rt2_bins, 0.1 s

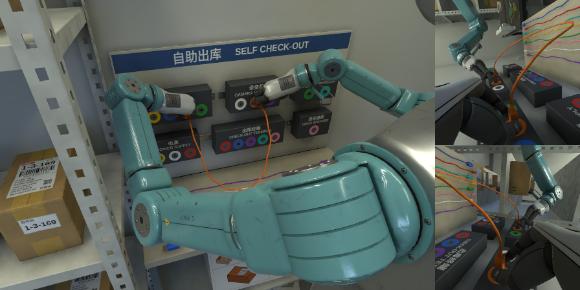R 609 -1 282, 76 16 -63, -13 99 9, 4, tips 22 36 123, 15 64 127, 7 45 63. L 636 228 280, 75 -30 -59, 33 94 -6, 0, tips 21 -39 122, 16 -62 126, 7 -45 63. Base. Camera -62 400 625, 78 -30 -54, -38 -93 -2

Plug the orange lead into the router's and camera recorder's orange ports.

0 124 128 128 125 134 121 226 126 126 128 128 129 128 128 128 129 128 128 128 128 128 128 255 128 128 128 128 128 128 128 128 128 128 128 128
